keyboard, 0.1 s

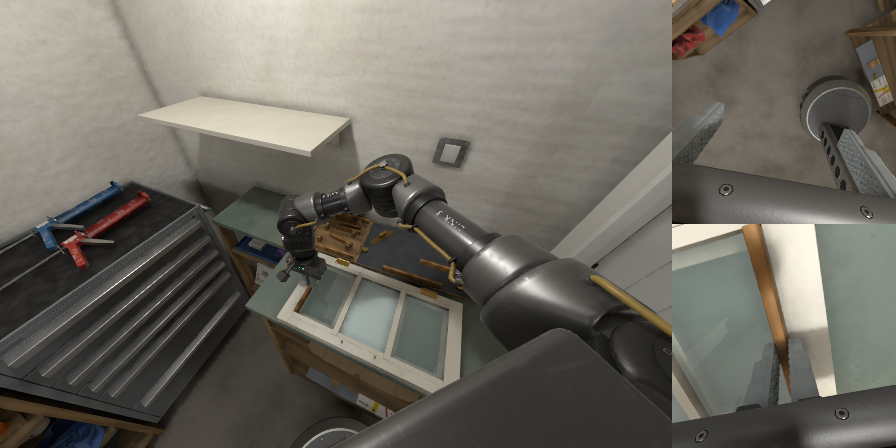R -82 638 404, 6 100 -3, -91 7 41, 11. L -592 320 37, 0 100 0, 93 0 36, 110. Base. Head -21 43. Camera 678, 0 68 73, 100 0 0

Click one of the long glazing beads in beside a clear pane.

R> f1 z15
